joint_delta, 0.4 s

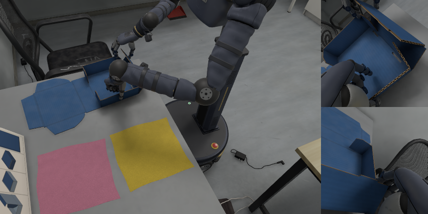R joints -2 26 -43 123 157 80 -118, 407 -138 867, 16 -3 -99, 96 -21 16, 46, tips 15 17 125, 21 77 125, 4 78 125, -12 78 121, -27 80 109. L joints 31 22 -43 86 57 -77 -50, 482 86 841, -2 17 -99, -7 98 17, 22, tips 9 -36 123, 15 -104 124, 6 -44 74, -10 -40 66, -22 -39 60. Torso joints 798. Base. Camera 621 798 1633, -27 -58 -77, -93 36 6

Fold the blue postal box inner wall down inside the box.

R498501499504498502500499t500501499i499499501m500500500r500500500l500500500 L500500500500500500500498t501498499i500500500m500500500r500500500l501500499 B500500500
